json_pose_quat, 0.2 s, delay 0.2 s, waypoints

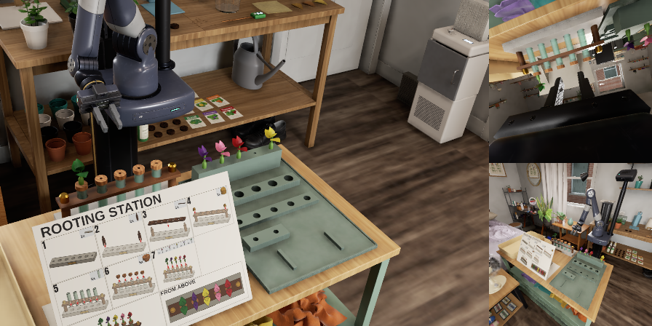R 376 -204 166, 93 0 -37, 0 100 0, 30. Base. Camera 1667 -667 1019, -67 47 -58, 52 85 8
{"arm": {"position": [0.376, -0.204, 0.166], "rotation": [0.560, -0.003, 0.829, -0.001], "gripper": 0.030}, "base": [0.000, 0.000, 0.000]}

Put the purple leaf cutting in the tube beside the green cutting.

{"arm": {"position": [0.384, -0.152, 0.154], "rotation": [0.557, -0.006, 0.831, 0.001]}}
